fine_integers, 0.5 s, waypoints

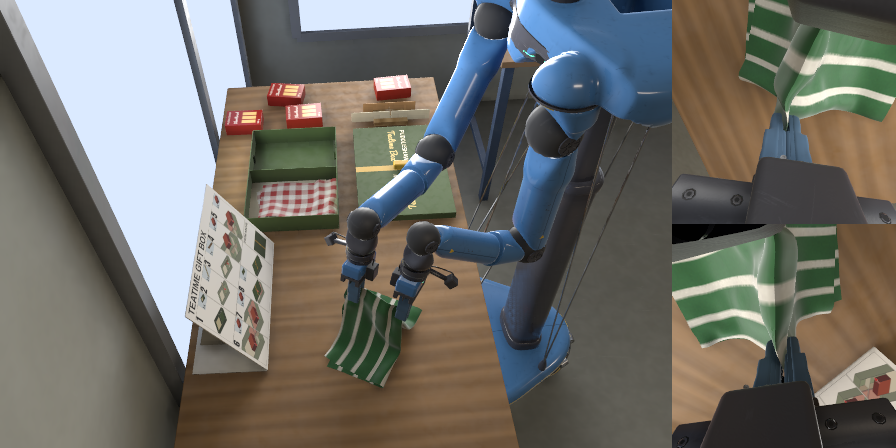R 500 262 141, 13 19 -97, 53 82 23, 7. L 394 335 151, 21 23 -95, -49 -82 -31, 4. Base. Camera 574 1139 1397, -3 -67 -75, -99 9 -4
50026,26197,14121,8627,29293,3326,719,39372,33549,15054,-27428,7756,-2030,373,0,0,0

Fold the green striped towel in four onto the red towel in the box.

53380,31545,24807,8407,28483,5864,458,42542,38576,24997,-25022,6941,-3376,0,-14,13,1
